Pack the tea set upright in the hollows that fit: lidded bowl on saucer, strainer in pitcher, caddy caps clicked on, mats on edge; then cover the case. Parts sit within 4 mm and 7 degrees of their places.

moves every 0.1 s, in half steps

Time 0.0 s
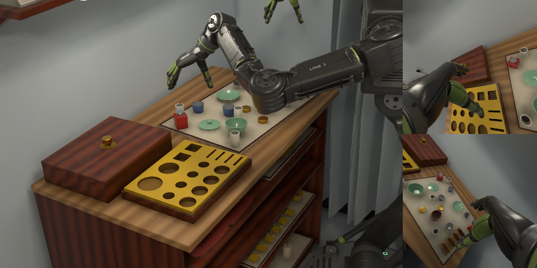C529 R566655722500600498402500519096t515488623i521606624m504606625r487607622l472604602e653574730 L484672636499600500598501480096t515512623i521394624m504394625r487393622l472396602e533650560

R492504496 L497504497
R494502500 B501504500
B504514502
L494504496 B507527503
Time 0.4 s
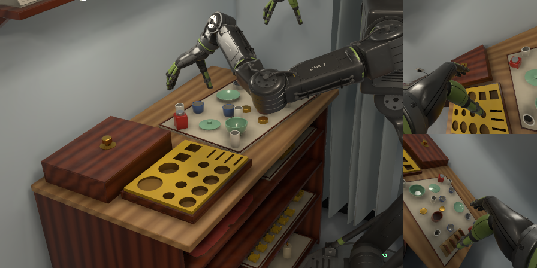C529 R565655721500600498402500519096t515488623i521606624m504606625r487607622l472604602e652575728 L483672634499600499598501480096t515512623i521394624m504394625r487393622l472396602e532650558

B510540505
B513550506
B516559505
B516559506
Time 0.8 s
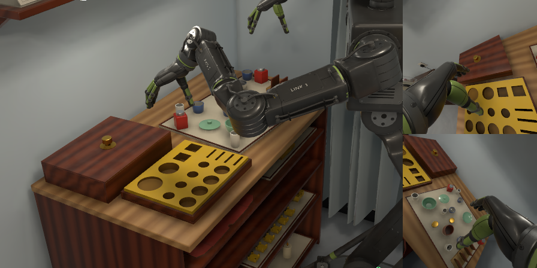C529 R548654694501600500402501517096t515488623i521606624m504606625r487607622l472604602e643575709 L468673606500600501599500483096t515512623i521394624m504394625r487393622l472396602e523650537

B513555506
R519504519 B511548506
B509539505
R502504506 B507528504
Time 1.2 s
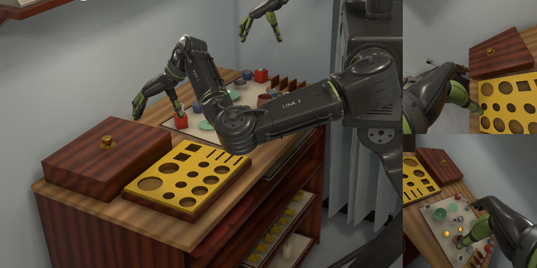C529 R541654676500600499401500516096t515488623i521606624m504606625r487607622l472604602e635577689 L462672586499600500599501484096t515512623i521394624m504394625r487393622l472396602e515650516

B505516503
hold
hold
hold
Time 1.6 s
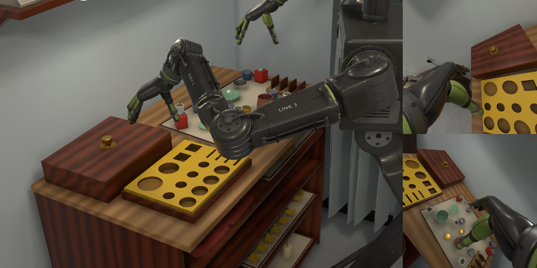C529 R538655674500600499401501516096t515488623i521606624m504606625r487607622l472604602e632577685 L460672584500600500599500484096t515512623i521394624m504394625r487393622l472396602e513650512

hold
R499500492502500499500
hold
R498502494
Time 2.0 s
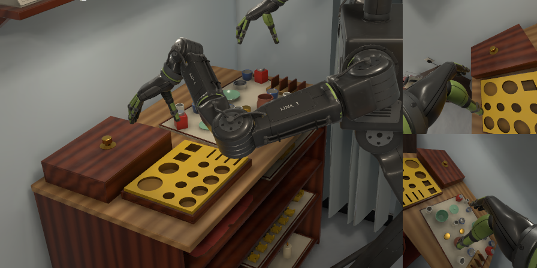C529 R539654674500600499401501516096t515488623i521606624m504606625r487607622l472604602e631577685 L460672584500600500599500484096t515512623i521394624m504394625r487393622l472396602e513650512

hold
hold
hold
R503506497 L501504497
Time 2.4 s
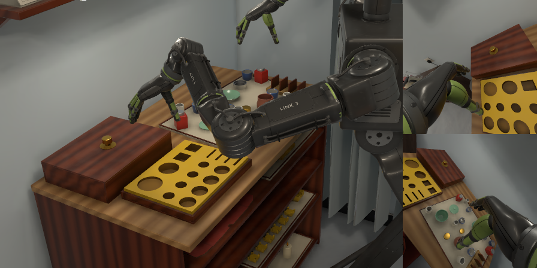C529 R539655674500600499401500516096t515488623i521606624m504606625r487607622l472604602e632577685 L461672584500600500599500484096t515512623i521394624m504394625r487393622l472396602e513650512

R501518496e500516500 L501518496e499512503
R501534496e500534500 L501536496e499530503
R501544496e500542500 L501546497e499538503
R501546497e500540500 L501542497e499536503
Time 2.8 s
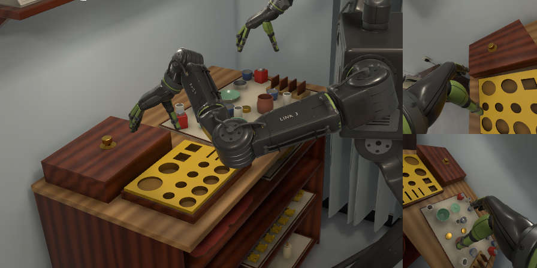C529 R539662674500600499401501516096t515488623i521606624m504606625r487607622l472604602e631583685 L460680584500600500599500484096t515512623i521394624m504394625r487393622l472396602e513656512

R501542497e502540499 L503538497e499534503
R501528497e506536498 L501528497e497526503
hold
hold
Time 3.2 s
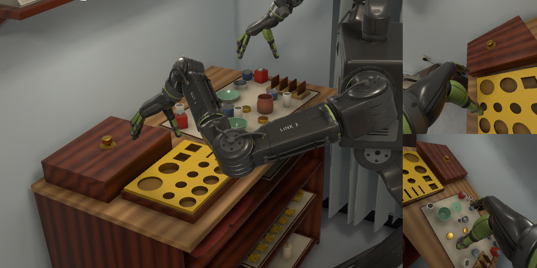C529 R539667674500600499401501516096t515488623i521606624m504606625r487607622l472604602e631590685 L460685584500600500599500484096t515512623i521394624m504394625r487393622l472396602e513662512

hold
hold
hold
hold
R499500503501500502500
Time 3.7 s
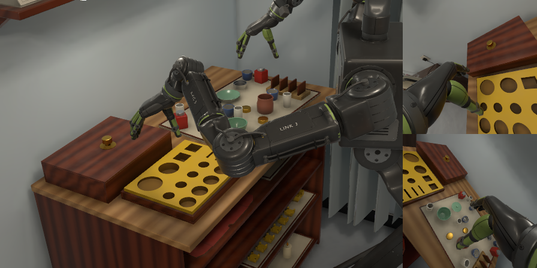C529 R539667674500600499401501516096t515488623i521606624m504606625r487607622l472604602e631589685 L460685584500600500599500484096t515512623i521394624m504394625r487393622l472396602e513662512

R489494516503498503500e502514512
R476486531506498506500e501526523
R469478548508498510500e502538531
R464474564508498512500e501548535
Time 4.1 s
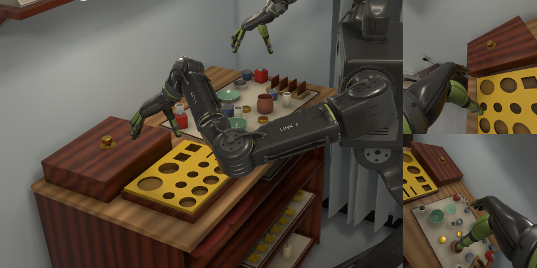C529 R534664681496600503401495514096t515488623i521606624m504606625r487607622l472604602e632595690 L460685584500600500599500484096t515512623i521394624m504394625r487393622l472396602e513662512

R458474579510498511500e495558542
R458476590512498511500e490570545
R462482601509500510500e486578547
R468492607508502506500e479584545
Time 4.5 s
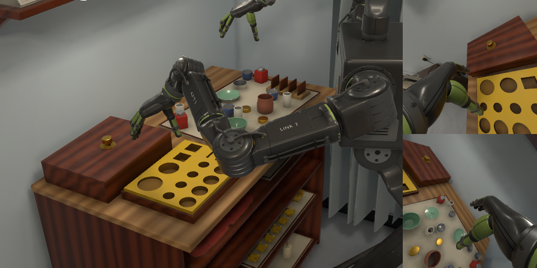C529 R525659699488599509402487512096t515488623i521606624m504606625r487607622l472604602e629610700 L460685584500600500599500484096t515512623i521394624m504394625r487393622l472396602e513662512

R474508607508502504500e471586539
R477524604504500501500e465592535
R483540596501500496500e457594529
R487556582498498494500e451588523
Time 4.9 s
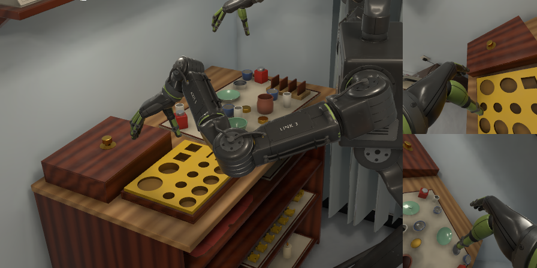C529 R518662726487599511402486512096t515488623i521606624m504606625r487607622l472604602e622630708 L460685584500600500599500484096t515512623i521394624m504394625r487393622l472396602e513662512

R488568567495496491500
R489574550494496489500
R492578534492494490500
R494572519492492490500
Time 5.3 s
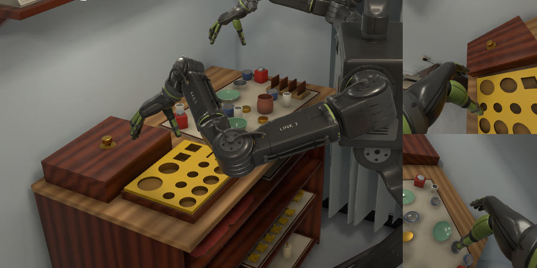C529 R515678738494600505401494509096t515488623i521606624m504606625r487607622l472604602e611648710 L460685584500600500599500484096t515512623i521394624m504394625r487393622l472396602e513662512

R494562508493492492500
R496550501494494494500
R497534499496494495500
R499518496
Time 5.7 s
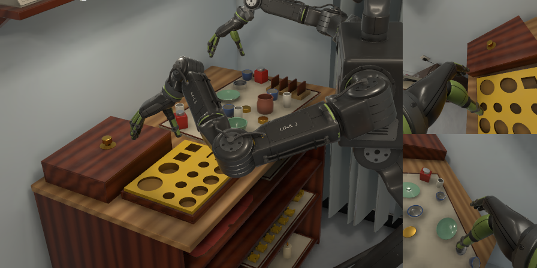C529 R513689740500600500400500503096t515488623i521606624m504606625r487607622l472604602e604655709 L460685584500600500599500484096t515512623i521394624m504394625r487393622l472396602e513662512

R501506497
hold
hold
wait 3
R504500494
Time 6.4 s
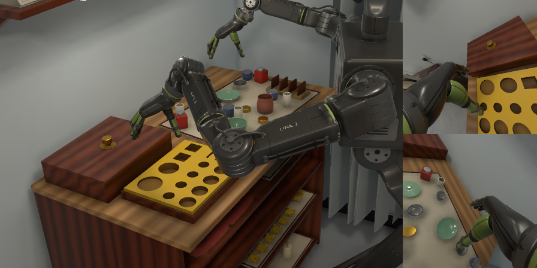C529 R513690740500600500400500503096t515488623i521606624m504606625r487607622l472604602e604656709 L460685584500600500599500484096t515512623i521394624m504394625r487393622l472396602e513662512

hold
hold
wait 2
Ri499500500m500490500r500497501
Ri497500500m500466493r500476499l501488505
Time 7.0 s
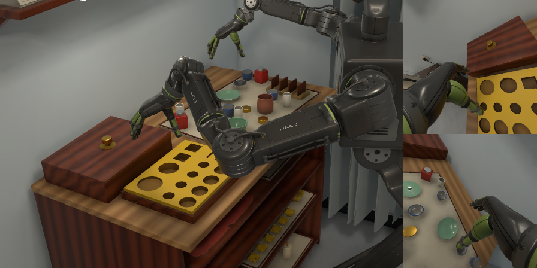C529 R513690739500600500400500503096t515488623i521606624m504604625r487606622l472604602e605655709 L460685584500600500599500484096t515512623i521394624m504394625r487393622l472396602e513662512

Ri495500500m501446471r501442481l505457504
Ri495500500m502453457r502442455l507438480
Rm501476463r503465451l505453456
Rl502481459
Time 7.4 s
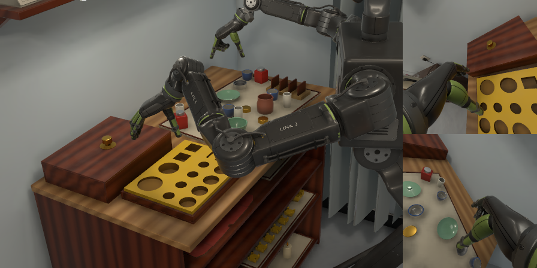C529 R513690739500600500400500503072t515488623i515605624m506545584r490540580l478540583e605655709 L460685584500600500599500484096t515512623i521394624m504394625r487393622l472396602e513662512

Rm501498493l500499478
Rm501499495r500500495l501500494
Rr500501496l501501497
Rm500500498l501500498
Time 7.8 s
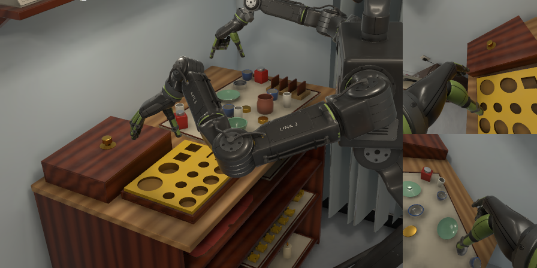C529 R513690739500600500400500503072t515488623i515605624m507543575r490540567l479538561e605655709 L460685584500600500599500484096t515512623i521394624m504394625r487393622l472396602e513662512

hold
Rl500500499
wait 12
R503518497500498500500 L508498480500498500500
R503540497500496500500 L516492459500496500500
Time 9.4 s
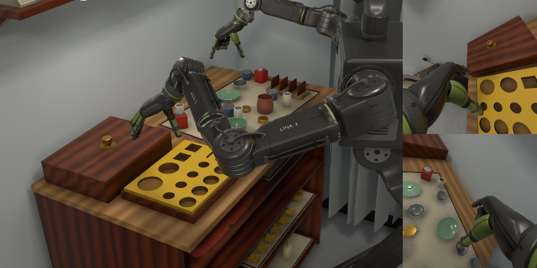C529 R513690739500600500400500503072t515488623i515605624m506543574r490540566l479539559e605656709 L461685584500600500599500484096t515512623i521394624m504394625r487393622l472396602e513662511

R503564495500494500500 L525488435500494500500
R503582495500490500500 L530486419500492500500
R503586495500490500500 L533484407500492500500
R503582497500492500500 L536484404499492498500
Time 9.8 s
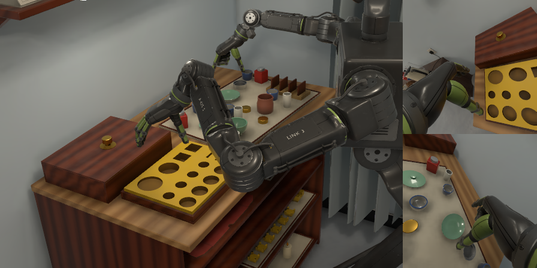C529 R513708739500600500400500496072t515488623i515605624m506543574r490540566l479539559e604662707 L467681566499600500600501490096t515512623i521394624m504394625r487393622l472396602e517663496

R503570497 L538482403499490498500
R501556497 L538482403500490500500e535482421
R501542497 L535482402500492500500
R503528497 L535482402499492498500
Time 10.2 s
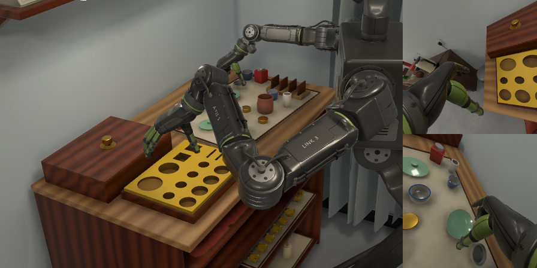C529 R513721739500600500400500494072t515488623i515605624m506543574r490540566l479539559e602668705 L475677545499600500600501497096t515512623i521394624m504394625r487393622l472396602e526661478

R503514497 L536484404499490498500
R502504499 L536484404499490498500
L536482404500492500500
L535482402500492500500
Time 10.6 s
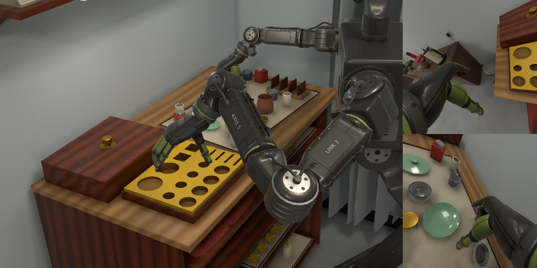C529 R514723739500600500400500494072t515488623i515605624m506543574r490540566l479539559e602668705 L483673524499600500600501504096t515512623i521394624m504394625r487393622l472396602e540657462

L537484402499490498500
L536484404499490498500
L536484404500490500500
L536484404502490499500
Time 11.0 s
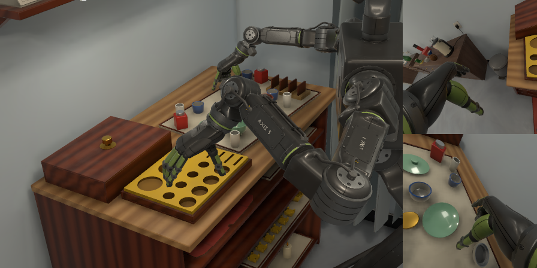C529 R514722739500600500400500494072t515488623i515605624m506543574r490540566l479539559e602668705 L491669503500600500599500512096t515512623i521394624m504394625r487393622l472396602e561647448

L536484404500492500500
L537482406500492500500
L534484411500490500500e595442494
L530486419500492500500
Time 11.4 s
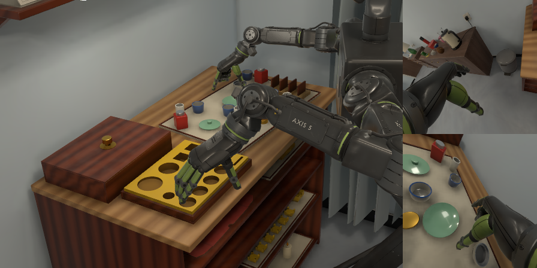C529 R514722739500600500400500494072t515488623i515605624m506543574r490540566l479539559e602668705 L499665482500600500598500519096t515512623i521394624m504394625r487393622l472396602e585631444

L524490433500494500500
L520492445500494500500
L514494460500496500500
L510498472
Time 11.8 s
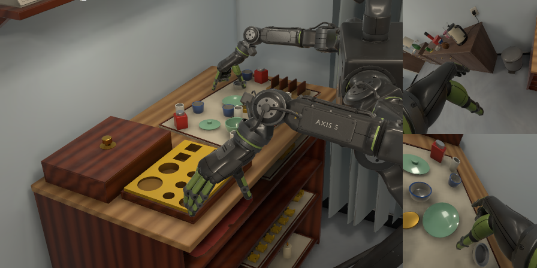C529 R514722739500600500400500494072t515488623i515605624m506543574r490540566l479539559e602668705 L503662470500600500597500522096t515512623i521394624m504394625r487393622l472396602e597626445

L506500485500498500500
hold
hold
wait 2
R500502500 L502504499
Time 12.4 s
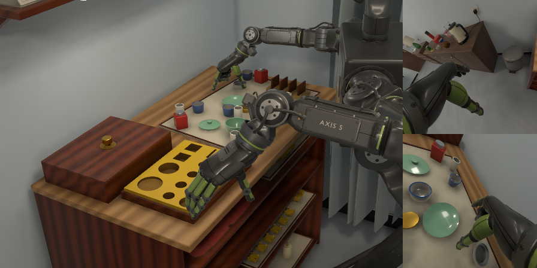C529 R514722739500600500400500494072t515488623i515605624m506543574r490540566l479539559e602668705 L504662469500600500597500523096t515512623i521394624m504394625r487393622l472396602e598625445

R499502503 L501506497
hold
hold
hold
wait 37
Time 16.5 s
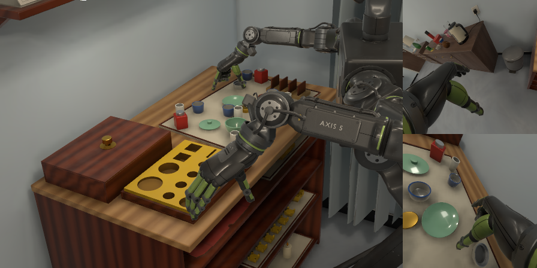C529 R514722739500600500400500494072t515488623i515605624m506543574r490540566l479539559e601669705 L504662468500600500597500523096t515512623i521394624m504394625r487393622l472396602e598625445

R504500486501496502500
R509496470501490502500
R513492458500484500500
R515492451500482500500
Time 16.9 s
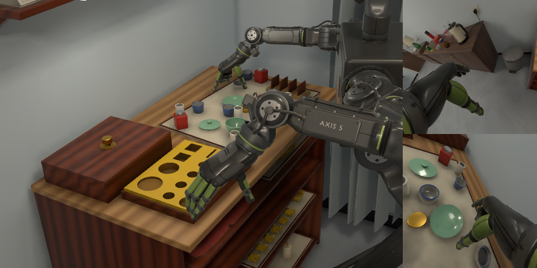C529 R515721733500600500401500487072t515488623i515605624m506543574r490540566l479539559e605667706 L504662468500600500597500523096t515512623i521394624m504394625r487393622l472396602e598625445

R514494453501484502500
R512496460501486502500
R507504477
R503512489500496500500
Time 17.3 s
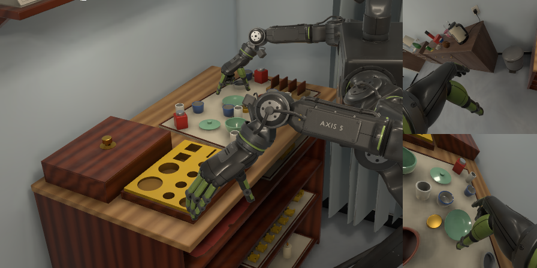C529 R518720725499600501403499478072t515488623i515605624m506543574r490540566l479539559e611663707 L504662468500600500597500523096t515512623i521394624m504394625r487393622l472396602e598625445

hold
hold
hold
R502502499
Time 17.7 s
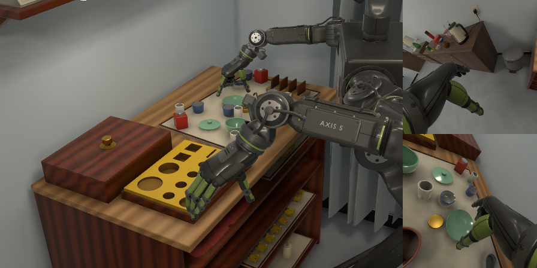C529 R518722724499600501403499477072t515488623i515605624m506543574r490540566l479539559e610664707 L504662468500600500597500523096t515512623i521394624m504394625r487393622l472396602e598625445

hold
hold
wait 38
R500516500
R499528498
